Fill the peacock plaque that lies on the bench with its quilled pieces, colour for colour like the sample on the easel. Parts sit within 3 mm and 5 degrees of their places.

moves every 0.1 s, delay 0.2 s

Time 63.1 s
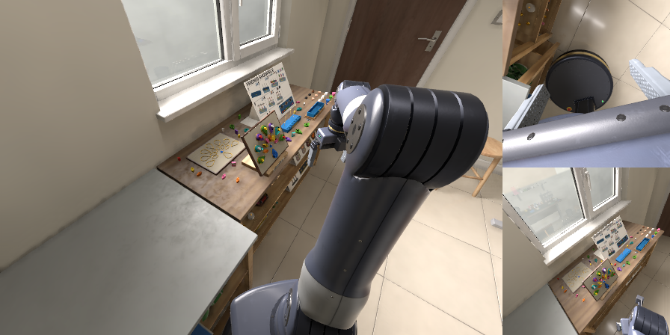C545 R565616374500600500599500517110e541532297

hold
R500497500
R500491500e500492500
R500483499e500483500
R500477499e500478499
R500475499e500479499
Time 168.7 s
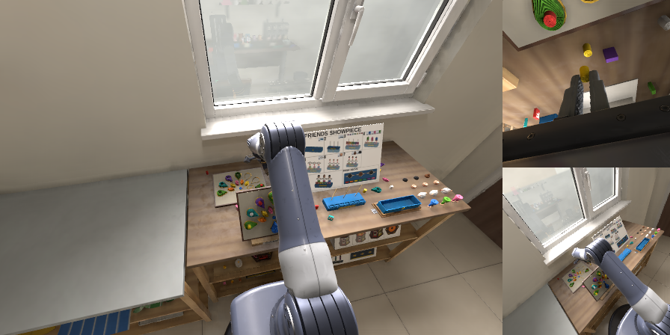C545 R524680419538592510477499597012e516575348

R445499515501491497500
R446501515501491497500
R449503515501491497500
R458505512501493498500
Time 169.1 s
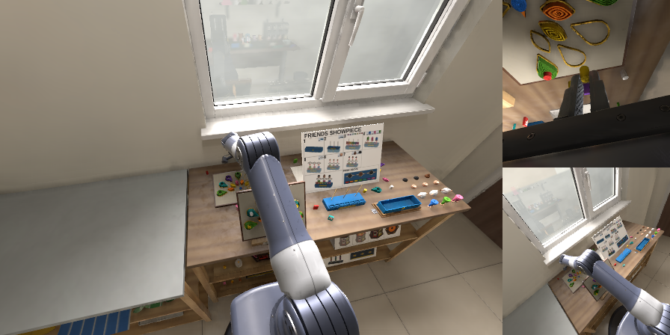C545 R499680427541590516464500593012e502586348

R470507508501495499500
R484507504501497499500
R493506502
R499503500
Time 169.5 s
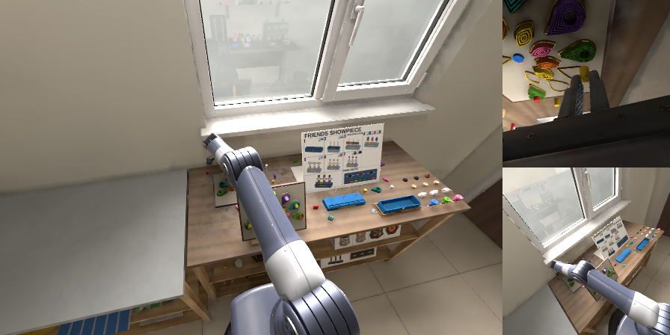C545 R485683431543588520457500590012e494597349

hold
hold
R501499500
hold
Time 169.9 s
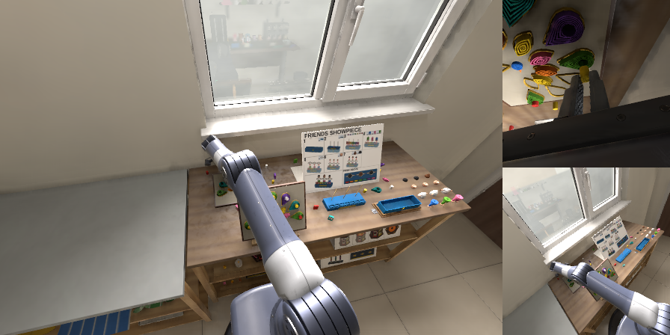C545 R484684431543588521456500590012e494598349

hold
hold
hold
R502499499
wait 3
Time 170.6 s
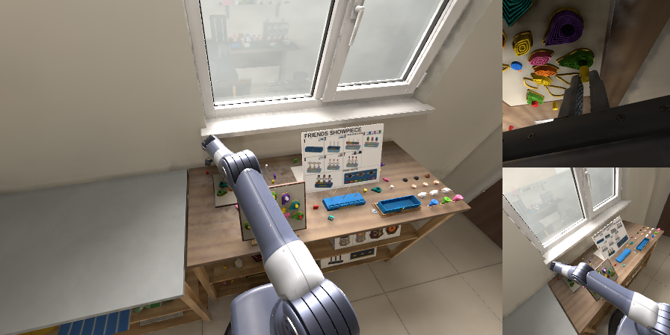C545 R484685431543588521456500590012e494598349

R501502499
R502505499
R502505499
R501503499
R500502499
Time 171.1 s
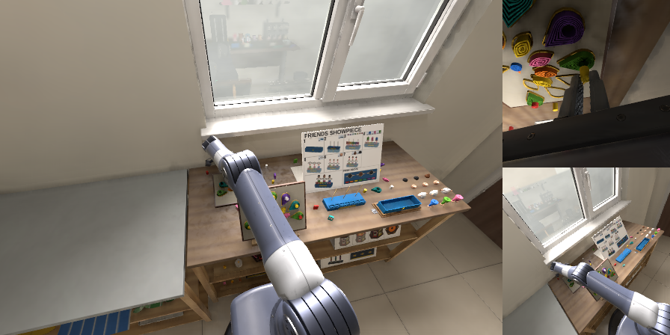C545 R485686431543588520456500590012e494599349

R499502499
R499502499
R501502499
hold
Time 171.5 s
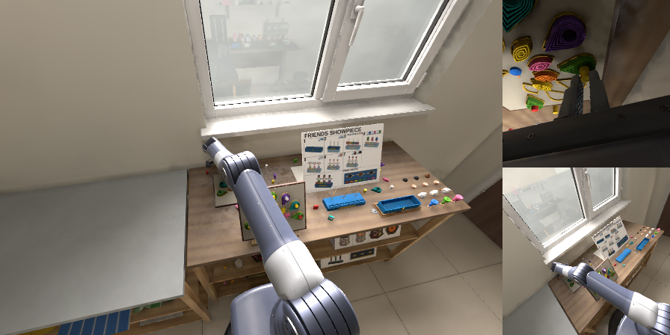C545 R484687431543588521456500590012e493600349

hold
hold
R501499500498500505500
R502500500496500509500
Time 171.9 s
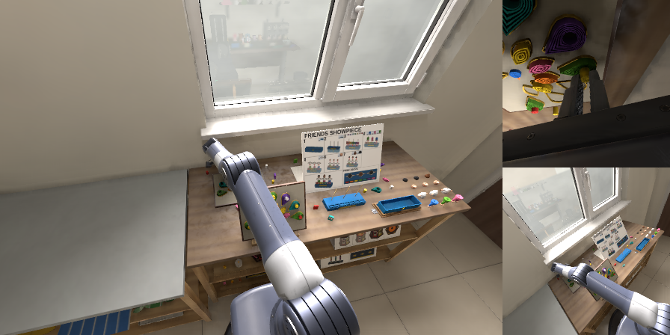C545 R484688431543588521456500590012e494601350

R503501500496500509500
R502503500497500506500
R501504500
R501503499500500500515
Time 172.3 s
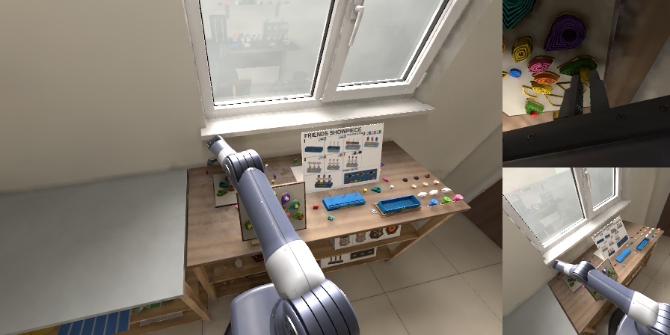C545 R485689431533593516457500590012e497599351

R501501499500500500506
hold
hold
hold
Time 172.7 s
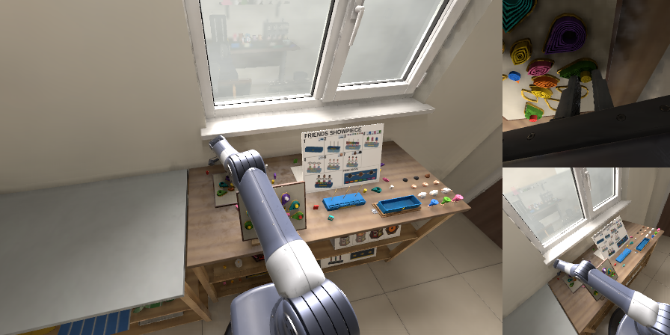C545 R485690431532594515456500590018e497600351

hold
R500491499
R498484497501501501500
R488484490504508507500
R475488484508517513505
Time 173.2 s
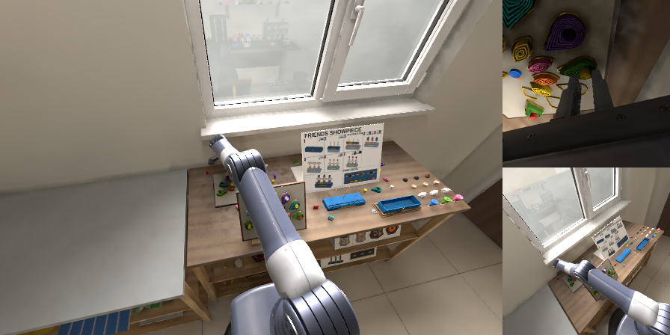C545 R484687431531594516457499590018e497597350

R463492484511527520500
R455497489512534526500
R453499502510537529500
R453499513508537531500
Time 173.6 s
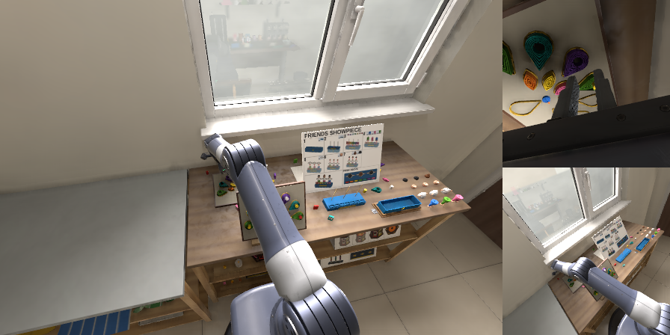C545 R469684425511597522497478598023e495586346

R455500522505537532500
R458500524502535532500
R464503522500529528500
R473505517499521521500
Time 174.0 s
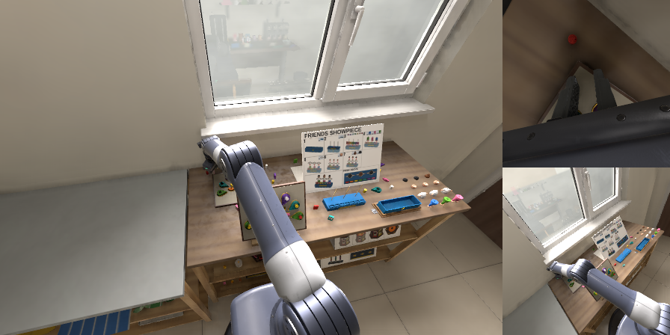C545 R449684433482593532558484580023e494591347

R484507511499513514500
R494506505500505507500
R500503501500501502500
hold
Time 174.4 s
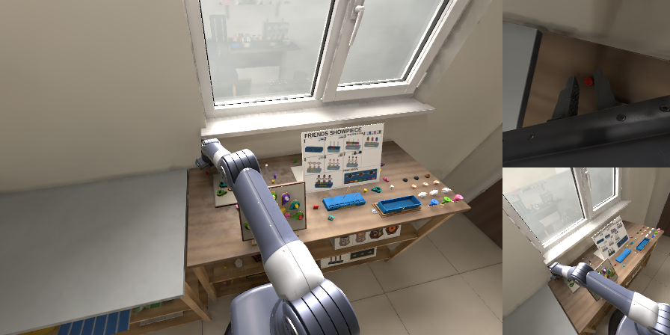C545 R441687438470588536576500565023e493598349

hold
hold
R500507499
R500514499
R500514499
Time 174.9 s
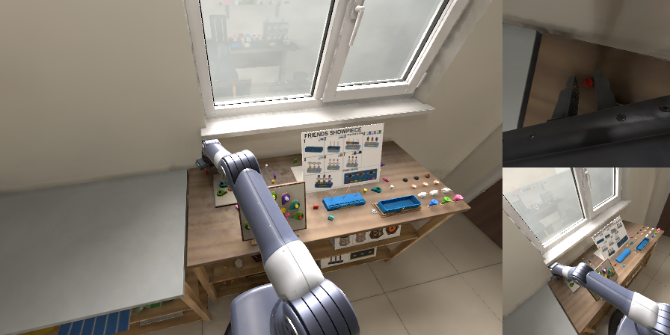C545 R441688438470588536576500565023e493600349

R501508499
R501504499
hold
hold
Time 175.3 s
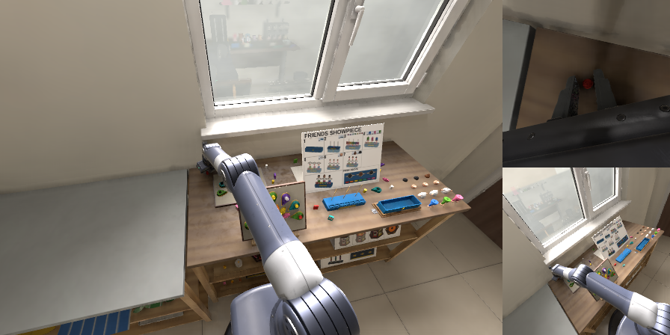C545 R441693438470588535576500565023e493603350

R501498499500500500485
hold
hold
hold
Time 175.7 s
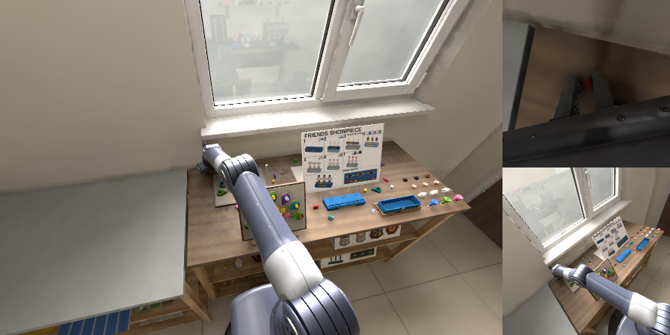C545 R441693438470589535576500565013e493603349

hold
R501499500
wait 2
R501492499
R501483497
R505472488
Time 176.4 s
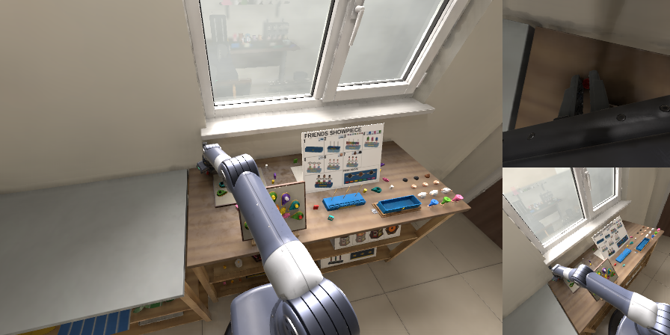C545 R441692438470589535576500565012e493602349

R510468475498500499500
R516475459497500497500
R522488449496500496500
R530495452495499496500
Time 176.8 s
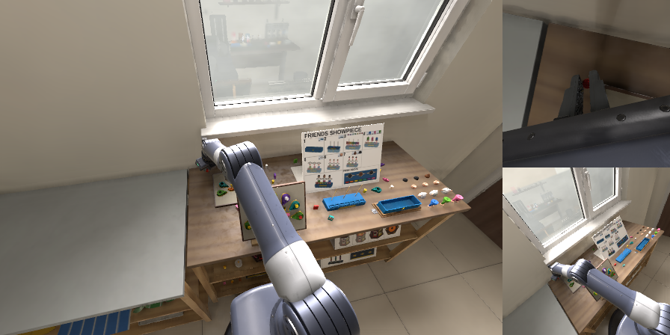C545 R445681428471590534576500565012e494583344

R537499466495499496500
R541502496495500497500
R541502522496500497500
R535505530
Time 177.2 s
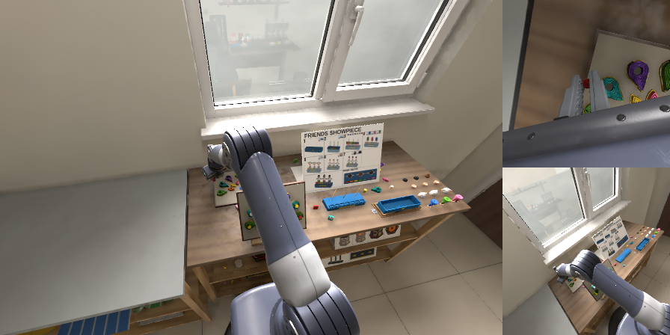C545 R459680415476593528576500565012e501571340

R526508525499500499500
R514509514
R506507505
R502503501
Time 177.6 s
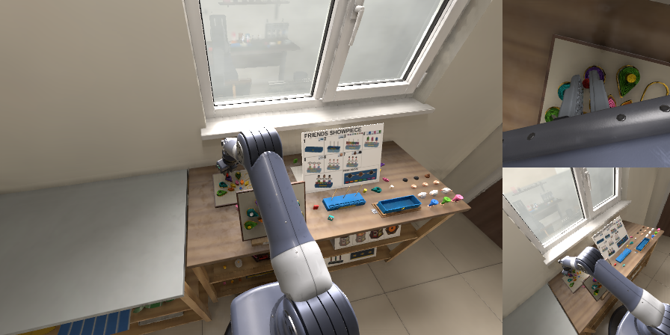C545 R470684425478594525575500566012e506578346

hold
hold
hold
R501502500
R501505500500500499500
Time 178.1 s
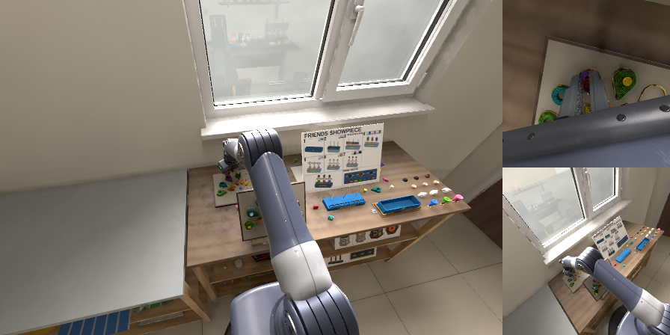C545 R471685426478594526575500566012e506578347

R501505500
R500503500
R500503500
R499502500
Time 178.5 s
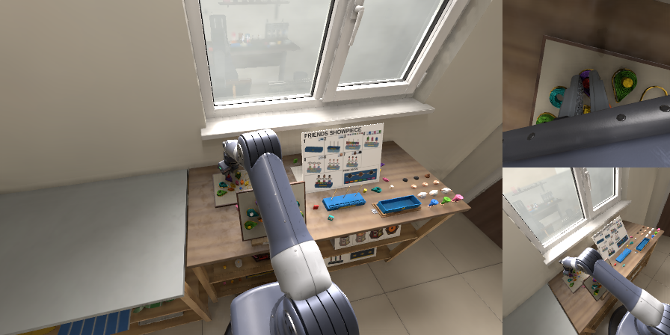C545 R471687426479594526575499566012e506580347

R500502500
hold
R501500499
hold
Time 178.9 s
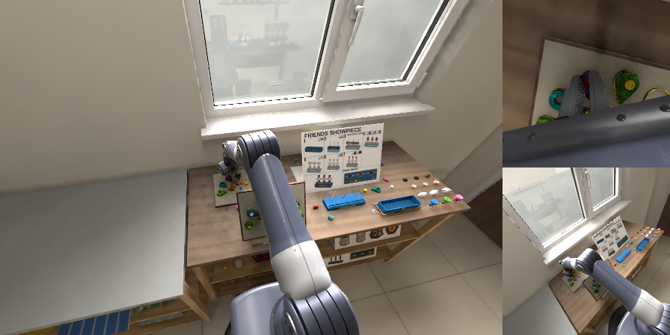C545 R470688426479594525575499566012e505581348

hold
hold
R501499499504500504500
R501499498509500508500
R502501498508500507500
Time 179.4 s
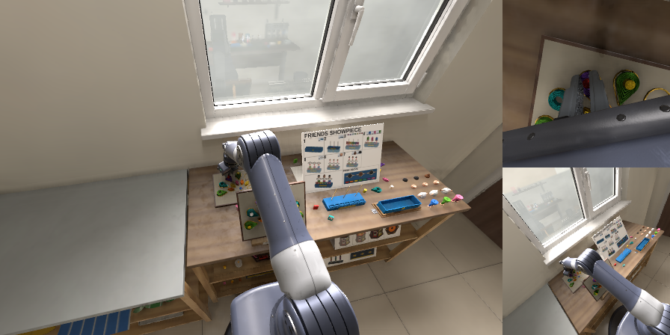C545 R470688426477593528575499566012e506580347

R502503498505500504500
R501503499
R501502499501500501514
R501501500500500500506
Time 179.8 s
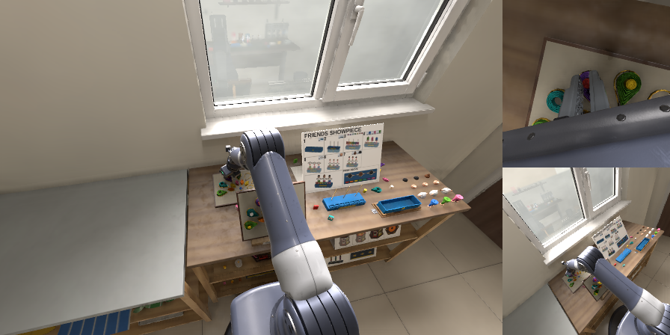C545 R471689426470589536576499566012e507578347

hold
hold
hold
hold
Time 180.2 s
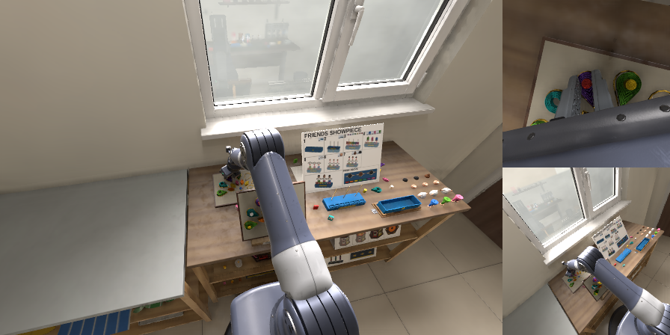C545 R471690426470589535576499566018e507579347

R500493499
R503486500
R514484505499502500500
R528488512498504500505
R542492520497506499500
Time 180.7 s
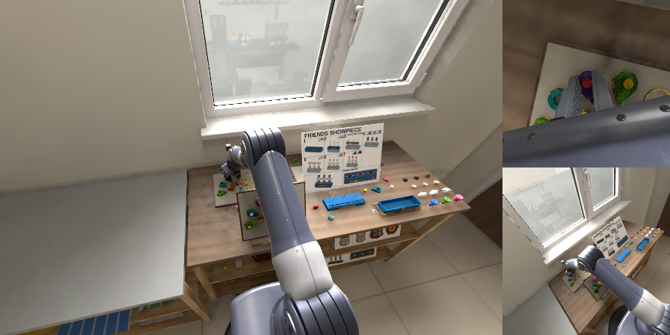C545 R473686427471589535576499565018e509576346

R552495524497507498500
R556498525496508498500
R557500526496508498500
R559501527497508497500
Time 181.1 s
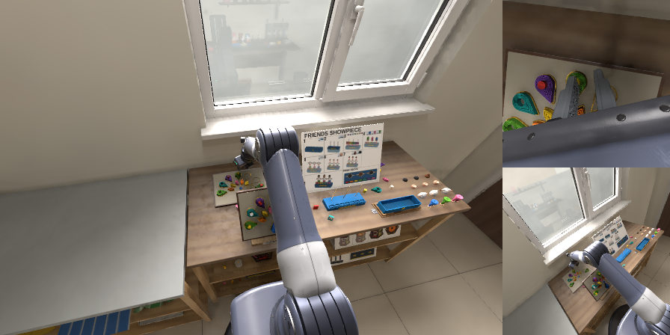C545 R494683437476591533582501557023e519579350

R555502525497508497500
R545504520498507498500
R535507515498505498500
R520508509499503499500
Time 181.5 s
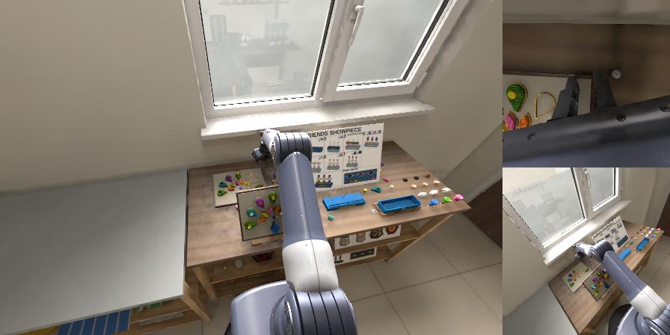C545 R517685447483593531588500547023e530588355

R509506504
R503503500
hold
hold
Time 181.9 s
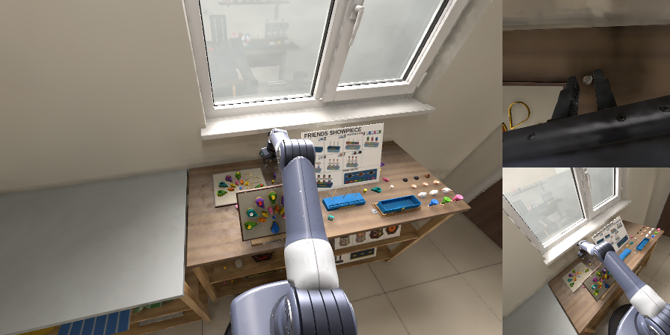C545 R523688450484594531590500545023e532593357

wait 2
R499499500
hold
R499499499
hold
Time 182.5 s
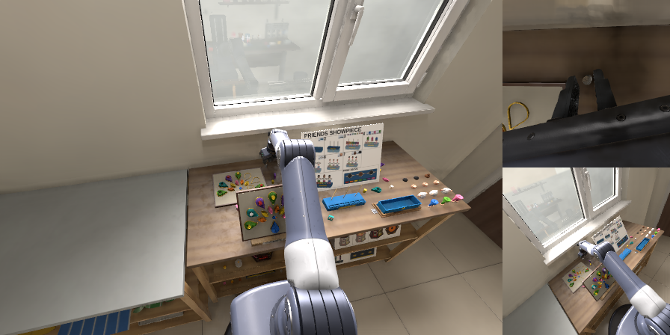C545 R522688450485594531589500545023e532593357

hold
R500499499500501500500
R500500499
R500507499
R499513499
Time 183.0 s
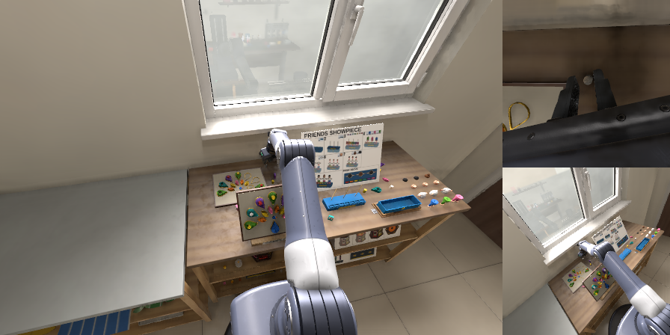C545 R522688450485594531590500544023e532593357

R499513499
R499508500
R500504499
hold
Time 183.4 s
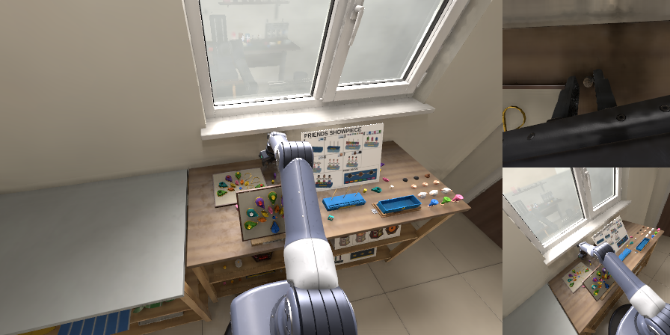C545 R522693450485594531590500544023e532597358

R501499499
R501499499500500500485
hold
hold
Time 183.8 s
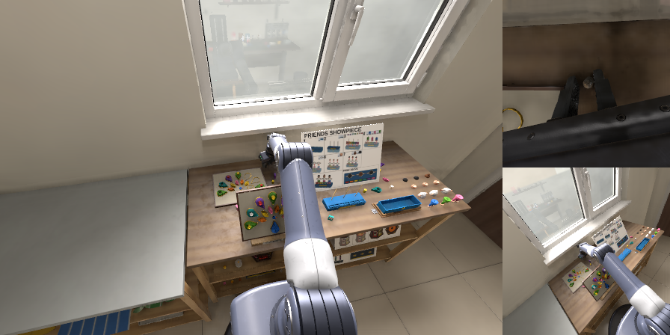C545 R522694450485594531590500544023e532597358

hold
hold
hold
R500492500
R498483498
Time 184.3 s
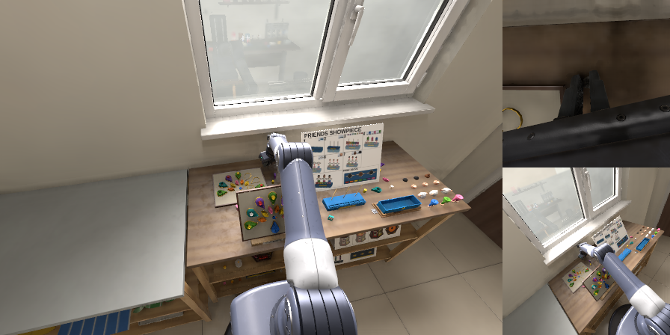C545 R522694450485594531590500544012e532597358

R490473488
R479469477499500499500
R467475465497500498500
R459487457496500498500
